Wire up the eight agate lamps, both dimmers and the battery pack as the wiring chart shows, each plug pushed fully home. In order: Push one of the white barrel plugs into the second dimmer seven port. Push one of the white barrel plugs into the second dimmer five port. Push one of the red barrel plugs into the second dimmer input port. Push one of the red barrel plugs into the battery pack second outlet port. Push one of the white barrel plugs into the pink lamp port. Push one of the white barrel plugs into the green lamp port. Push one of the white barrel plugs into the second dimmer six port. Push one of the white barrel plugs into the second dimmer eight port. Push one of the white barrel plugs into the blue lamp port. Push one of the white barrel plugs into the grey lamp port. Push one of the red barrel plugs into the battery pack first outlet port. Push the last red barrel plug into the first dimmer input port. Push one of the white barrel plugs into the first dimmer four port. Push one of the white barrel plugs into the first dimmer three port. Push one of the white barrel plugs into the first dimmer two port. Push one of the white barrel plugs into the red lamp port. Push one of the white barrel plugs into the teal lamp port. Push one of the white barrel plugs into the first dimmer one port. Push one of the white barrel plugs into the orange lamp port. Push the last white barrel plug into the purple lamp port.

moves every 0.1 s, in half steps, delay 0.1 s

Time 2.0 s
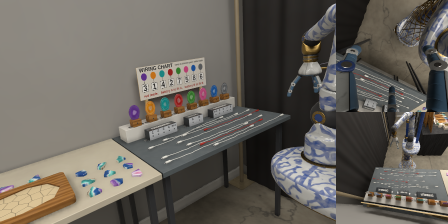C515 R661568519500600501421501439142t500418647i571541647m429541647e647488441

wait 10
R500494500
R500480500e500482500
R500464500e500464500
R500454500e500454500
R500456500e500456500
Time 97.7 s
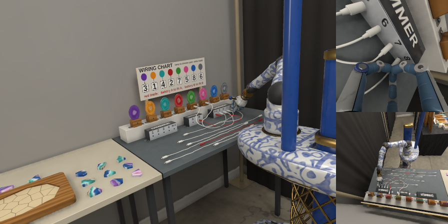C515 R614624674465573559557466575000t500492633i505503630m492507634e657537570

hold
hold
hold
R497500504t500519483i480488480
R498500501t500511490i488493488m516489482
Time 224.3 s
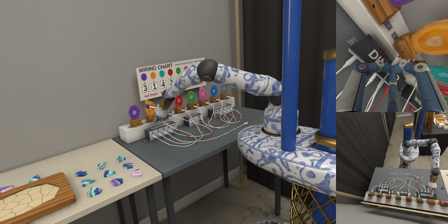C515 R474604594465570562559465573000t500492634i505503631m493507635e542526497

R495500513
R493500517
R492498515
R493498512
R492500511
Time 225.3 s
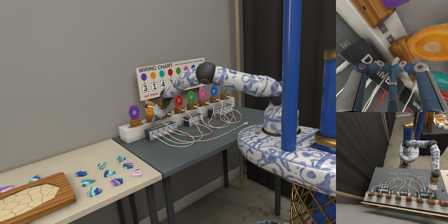C515 R471604598465570562559465573000t500492634i505503631m493507635e541529501

Rm525483472
R496498506
R495498509
R494500514
R492500515
R491500518501500502500
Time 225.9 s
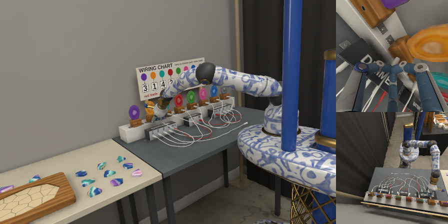C515 R471604599465570562559465573000t500492634i505503631m493507635e541530502

hold
hold
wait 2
R497500508t500517485i482489482m522484476
R500500504t500504493i496497493m507493488
R504500500t500487499i513507500m489503496
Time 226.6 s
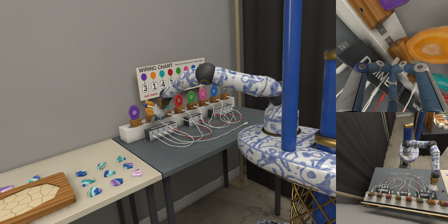C515 R470604599464570562559465573000t500492634i505503631m493507634e540530502

R509498491t500481500i520512502m482508499
R517484476t500479502m481509502
R523470465500502500500t500490501m489506502
R537460453497512499500t500498500
R556460446496526500500
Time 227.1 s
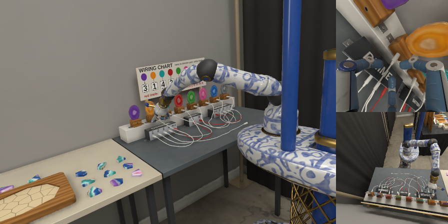C515 R473601596464570562559465573041t500470633i524514632m476514632e542525498

R585472459494536501500
R608490481494540501500
R623502498494542501500m501500500
R627508505496542500500
R628510507495542498500
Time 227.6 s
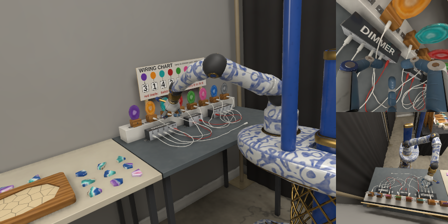C515 R497596588482573566578470555042t500471633i525515632m475515633e547521481

R629512509493542499500
R627510510493542499500
R627510510495542498500
R626510508495540498500
R628512507494540501500
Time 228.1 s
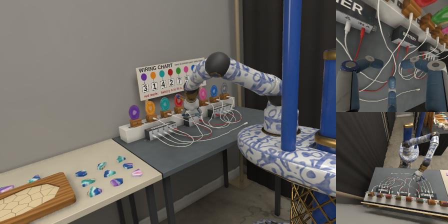C515 R531599590505576564593472525041t500471633i525515632m475515633e548520477

R629510509494542501500e491508518
R630512511493542499500
R627512510495540498500
R627510510496540500500
R629510509494540501500
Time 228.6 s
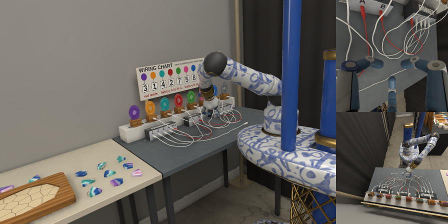C515 R564602592526580554596474493041t500471633i525515632m475515633e547519483

R627512510493540499500
R622518510493540499500
R613526508496540500500
R585534506496530500500
R555536503497518499500
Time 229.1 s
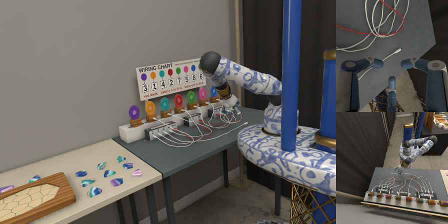C515 R597607594542583538588473460041t500471633i525515632m475515633e546519502

R527528500
R511516499500504500500
hold
R500502500
R500500500
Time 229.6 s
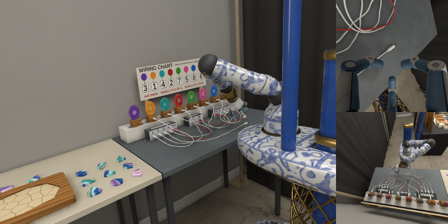C515 R605613594545583533584473453041t500471633i525515632m475515633e545522510

hold
R501500502t500503500i498499500m502498500
R504508509t500509500i493496500m507496500
R510516515t500512500i490494500m510494500
R514524524t500501499i498499499m502499499
R517530530500502500500t500506496i490494494m510494494
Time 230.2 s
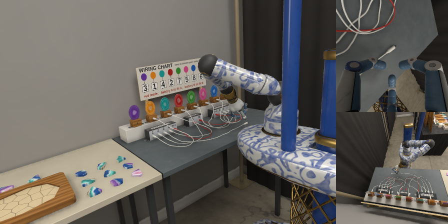C515 R606615596545583533584473453027t500480633i519511633m481511633e545522513

R517534532t500501500i497498500m503498500
R517536530
R515534522500500500500t500498501i501501502m499501502
R510530515t500507496i490494494m510494494
R506528508t500502500i499500500m500500501
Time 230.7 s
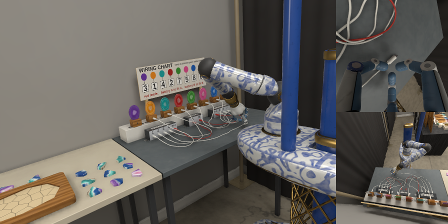C515 R610624603546583532583472452018t500482632i515509632m486508632e546527525

R505524506500500500500t500503499i496498498m504497498
R504518503t500498502i504502503m495503503
R501512502
R500506500
Ri502501501
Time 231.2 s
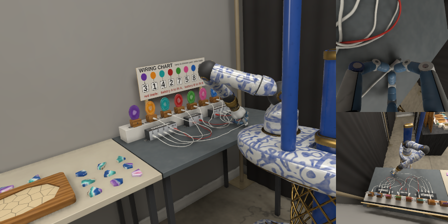C515 R612630605546583531583472452013t500484632i512507631m488507632e547530529

hold
Rt500499501
R500502500t500502501i498499501m502499501
R500506500t500505501i496498501m504498501
R502510499m504497500
R502514499t500505500i495497500m504497500
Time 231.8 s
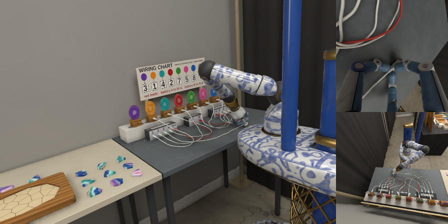C515 R611630605546583532583472452010t500488633i512507633m489508633e547530530

R502514499t500505500i499500500m504496500
Rt500505500m499499500
R503514501t500503497i494497496m504496496
hold
hold
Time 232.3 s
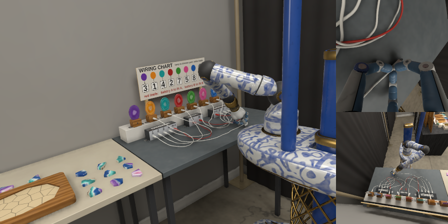C515 R611630605546583532583472452007t500491632i513507632m491508633e547530530

R503506501
R503498501
R503490501
R500480500i497499500
R496470495t500504497m505496496
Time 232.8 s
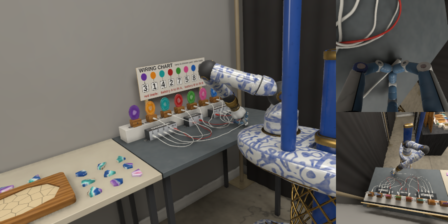C515 R612629605546583531583472452004t500490632i508504630m491507632e547530530

R494466496i497498499m506495496
R495478498t500505497i496498498
Ri496498498m507494495
R500500500t500506496i496498497m507494494
Rt500507496i495497497m508493493
R499496498
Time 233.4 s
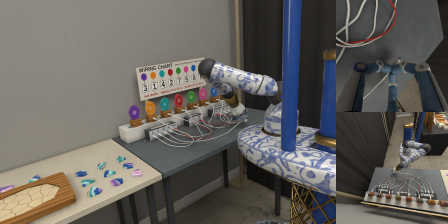C515 R611624604546583531583472452002t500491632i506503630m492507632e547527526

R493482499500496500500t500508495i494496496m510492492
R485464496501492502500t500509494i493496495m511492491
R472442493501488502500
R456430488503484501500t500510493i492495493m512490489
R429434481503478501500e498468412
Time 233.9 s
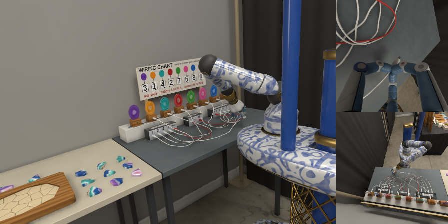C515 R607616603544583534586473456001t500491632i506504630m492507633e547522520

R404444475504472503500t500511492i491494492m514490488e499476402
R389454474504470503500i490494492m514489487
R384462472504470503500t500512491i489493491m515489486
R381468471504470503500m515488486
R381468471504472503500t500513491i488493490m516488485
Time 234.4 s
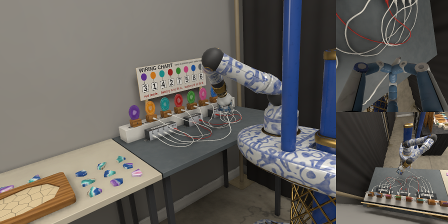C515 R582602597532583546594476478001t500492632i505504630m492507633e548515496

R380468472504470503500t500513490i487492489m517488484
R380470472503470505500
R382474473503470505500t500515489i486491488m518487482
R382476473503470505500
R380480472504470505500t500516488i485491486m519486481
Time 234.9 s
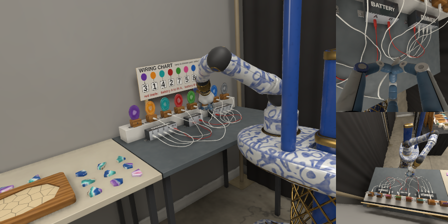C515 R550594590516582555598479503001t500492633i505504630m492507633e551515479

R380484472504470505500t500516487i484490485m520485479
R377488471504470503500
R378490472504468503500t500517486i483489484m521485478
R378494472503468505500i482489483m522484477
R380498472503470505500t500518485i482489482m522484476
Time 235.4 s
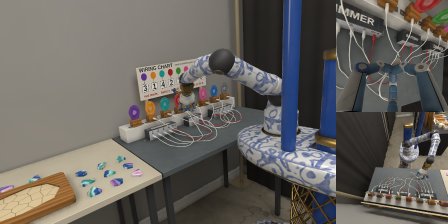C515 R517590582498580560594481529001t500492633i505504630m493507634e551517473

R380502472503470505500t500519484i481488481m523484475e486520502
R378504472504470505500
R378506472504468505500t500519483i480488479m524483473
R379508474503468505500
R377508475503468507500
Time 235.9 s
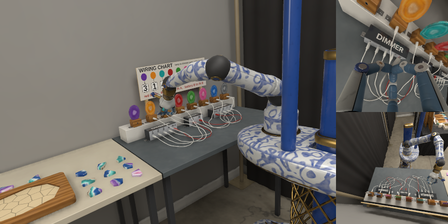C515 R485590574480578559583482552000t500492633i505504630m493507634e547523475

R379512479503470507500
R393526494503470505500
R411540514503472505500
R441550533503478505500
R468548540502484504500
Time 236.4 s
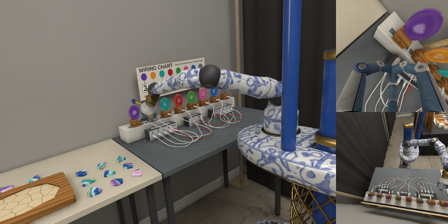C515 R455596570462575554568483571000t500492633i505504630m493507634e541532486

R486536536
R494522525501494502500
R499510512t500518485i482488482m522484476
R501504506t500515488i486491487m519486481
Rm518486482
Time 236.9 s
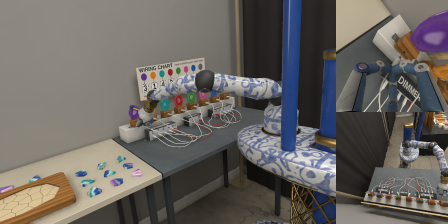C515 R450604577457574552562483577000t500492633i505504630m493507634e538537495

hold
hold
R498498505
R492496511
R489498514
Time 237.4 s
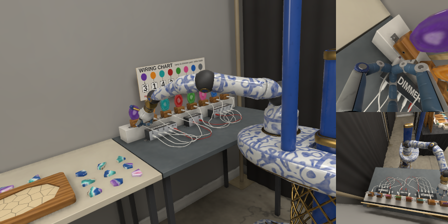C515 R449604578457574551562483577000t500492633i505504631m493507634e538537496

R491500513
R494500514
R493498512
R493500512
R494500514i485490486m519486480
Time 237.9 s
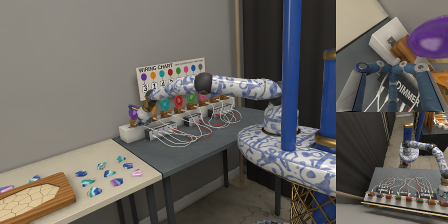C515 R447604581457574551562483577000t500492633i505504630m493507634e537540500

R494500514t500517486i483489484m521485478
R494500514t500519484i481488481m523484475
R493500517t500520483i480488480m524483473
R493500517501500502500
hold
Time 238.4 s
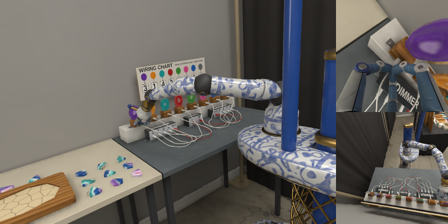C515 R446604583457574551562483577000t500492633i505504630m492507634e537542502

hold
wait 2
R499498507t500519484i481488481m524484474
R502498504t500510493i490493492m515489486
R505498497t500487506i511505507m493502503
R511496490t500472509i529516513m474512509
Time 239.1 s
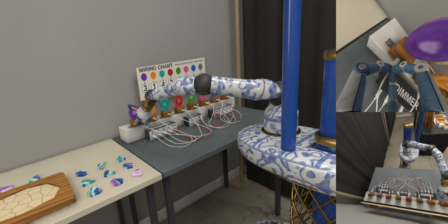C515 R446604583456574551562483577000t500492634i505503631m492507634e537541502

R519482475t500468509i530517512m469515509
R528468462499498498500i522513506m478512506
R543456446499492494500e523436442
R555452431499488489500m498501500
R573450420499484485500
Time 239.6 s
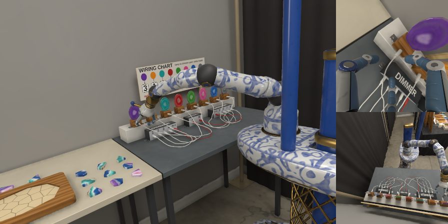C515 R454597573456575549558482579066t500459644i535520643m464521643e540531493

R587452418500480482500
R595456416499480480500
R596458418499480480500
R587462427498484483500
R573468440499486485500
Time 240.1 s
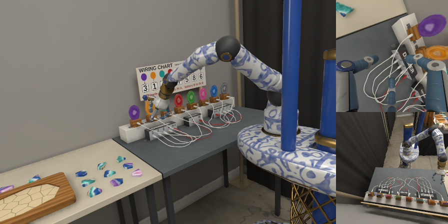C515 R476585552458580542540475588067t500459643i536521643m464520643e558506477

R550480460499492489500
R527490478499496494500
R512496492500498496500
R504498498
hold
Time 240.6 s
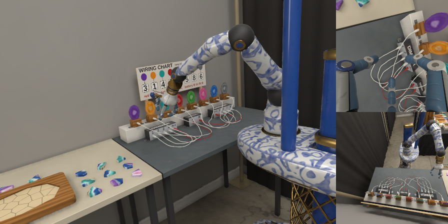C515 R486581544460583540533473590067t500459643i536521643m464520643e569497472

hold
hold
hold
hold
hold
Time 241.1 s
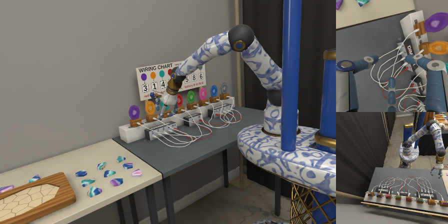C515 R486581544461583540533472590067t500459643i536521643m464520643e569498472

hold
hold
hold
hold
hold
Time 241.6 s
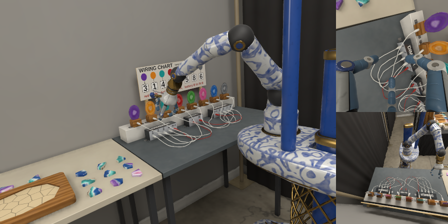C515 R486581544461583540533472590067t500459643i536521643m464520643e569498472

done
